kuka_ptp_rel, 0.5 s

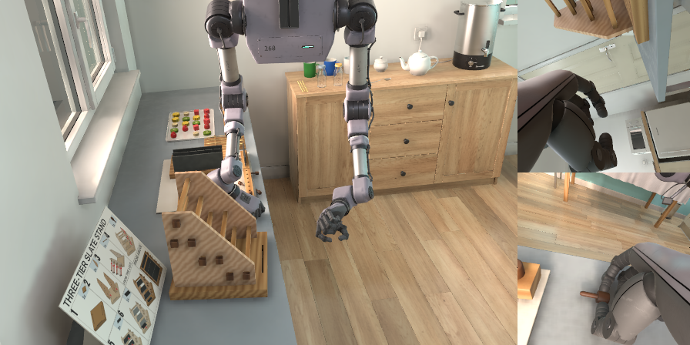R joints -24 -1 86 37 -73 -89, 122 -162 -3, -26 0 -97, 18 98 -5, 4, tips 16 33 108, 22 59 110, 5 43 75, -11 40 66, -27 37 60. L joints -10 1 62 154 -44 132, 431 137 118, 94 29 -19, -33 90 -30, 11, tips 15 -28 108, 22 -65 110, 5 -43 74, -11 -40 66, -27 -38 59. Torso joints 678. Base. Camera 1667 39 1083, -86 -9 -50, -7 100 -6

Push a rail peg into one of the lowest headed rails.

R: GRIP(0.0)
R: SET_thumb({thumb_x 0.0, thumb_y 3.6, thumb_z -2.1})
R: SET_index({index_x -0.8, index_y -2.2, index_z -2.2})
R: SET_middle({middle_x 0.0, middle_y 0.0, middle_z -3.4})
R: SET_ring({ring_x 0.0, ring_y 0.0, ring_z -3.3})
R: SET_little({little_x 0.0, little_y 0.0, little_z -3.1})
